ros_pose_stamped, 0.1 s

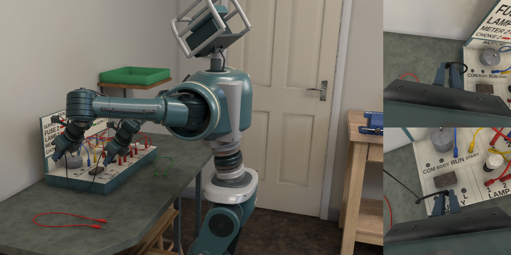R 484 -24 112, 57 -6 -82, -10 -99 1, 11. L 598 146 178, 64 -10 -76, -15 -99 0, 11. Base. Camera -325 1356 701, 30 -92 -27, -95 -31 1
right_pose: {position: {x: 0.4842, y: -0.0239, z: 0.1124}, orientation: {x: 0.952, y: -0.048, z: 0.301, w: 0.018}}
right_gripper: {position: 0.0114}
left_pose: {position: {x: 0.5977, y: 0.1460, z: 0.1785}, orientation: {x: 0.935, y: -0.074, z: 0.346, w: 0.025}}
left_gripper: {position: 0.0115}
base: {forward: 0.0000, left: 0.0000, turn_left: 0.000}

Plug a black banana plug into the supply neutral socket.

right_pose: {position: {x: 0.4842, y: -0.0239, z: 0.1084}, orientation: {x: 0.952, y: -0.048, z: 0.301, w: 0.018}}
right_gripper: {position: 0.0002}
left_pose: {position: {x: 0.5976, y: 0.1459, z: 0.1784}, orientation: {x: 0.935, y: -0.074, z: 0.346, w: 0.025}}
left_gripper: {position: 0.0005}
base: {forward: -0.0001, left: 0.0000, turn_left: 0.000}
